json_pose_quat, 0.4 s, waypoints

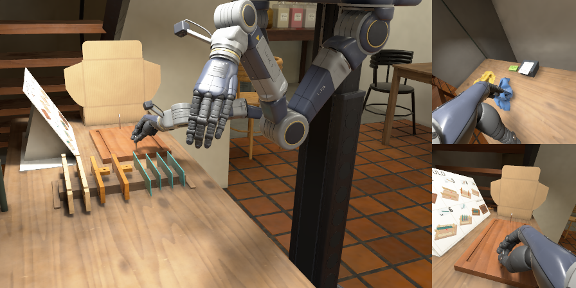R 373 -440 832, 45 -42 -79, -34 -90 29, 0, tips 15 43 123, 24 54 125, 6 55 125, -10 43 56, -22 42 51. L 553 196 1072, 9 -12 -99, -74 -67 2, 96, tips 15 12 123, 21 -106 124, 4 -106 125, -13 -107 122, -28 -104 102. Base. Camera 1014 843 1328, -58 -74 -34, -80 61 3
{"right": {"position": [0.373, -0.440, 0.832], "rotation": [0.188, 0.937, -0.126, 0.266], "gripper": 0.000, "thumb": [0.015, 0.043, 0.123], "index": [0.024, 0.054, 0.125], "middle": [0.006, 0.055, 0.125], "ring": [-0.010, 0.043, 0.056], "little": [-0.022, 0.042, 0.051]}, "left": {"position": [0.553, 0.196, 1.072], "rotation": [0.038, 0.913, -0.401, 0.067], "gripper": 0.096, "thumb": [0.015, 0.012, 0.123], "index": [0.021, -0.106, 0.124], "middle": [0.004, -0.106, 0.125], "ring": [-0.013, -0.107, 0.122], "little": [-0.028, -0.104, 0.102]}, "base": [0.000, 0.000, 0.000]}

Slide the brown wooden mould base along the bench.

{"right": {"position": [0.375, -0.434, 0.832], "rotation": [0.186, 0.938, -0.122, 0.265], "thumb": [0.015, 0.052, 0.119], "index": [0.022, 0.046, 0.122], "middle": [0.005, 0.046, 0.121], "little": [-0.022, 0.042, 0.050]}, "left": {"position": [0.553, 0.198, 1.071], "rotation": [0.039, 0.913, -0.401, 0.068]}}
